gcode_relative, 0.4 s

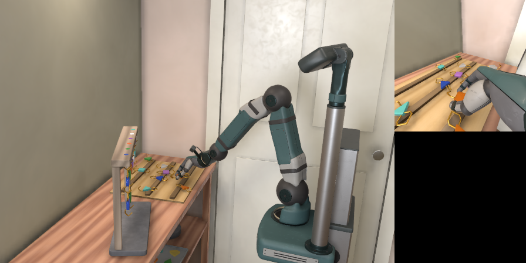R 564 -131 54, 59 35 -73, 47 -88 -4, 13, tips 15 26 124, 15 66 125, 7 43 69. Base. Camera -97 1491 798, 32 -90 -30, -94 -34 3

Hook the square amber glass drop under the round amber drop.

G91 G1 X-5.3 Y61.2 Z20.5 A-18.3 B5.5 C19.9 S0.0
